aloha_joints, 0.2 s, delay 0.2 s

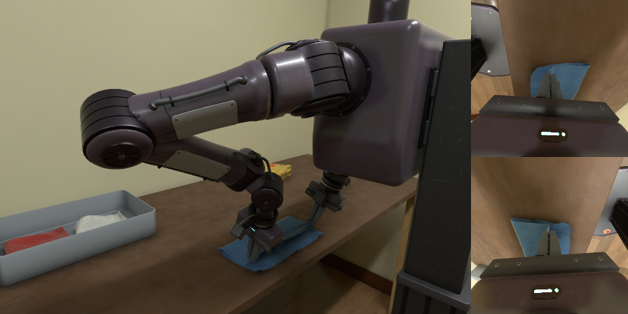R joints 68 65 -122 139 -30 -52 40, 261 -150 839, 30 16 -94, -95 -2 -30, 2. L joints 68 59 -120 139 -37 -56 53, 258 134 840, 30 -15 -94, 95 2 30, 2. Torso joints 772. Base. Camera -199 659 1271, 69 -68 -25, -70 -71 2
[1.180, 1.025, -2.097, 2.421, -0.642, -0.971, 0.919, 0.02, 1.184, 1.143, -2.124, 2.428, -0.524, -0.908, 0.697, 0.02, 0.772, 0.000, 0.000, 0.000]

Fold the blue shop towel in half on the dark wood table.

[1.157, 1.029, -2.179, 2.411, -0.457, -1.019, 0.769, 0.02, 1.145, 1.148, -2.179, 2.417, -0.377, -0.943, 0.570, 0.02, 0.772, 0.000, 0.000, 0.000]
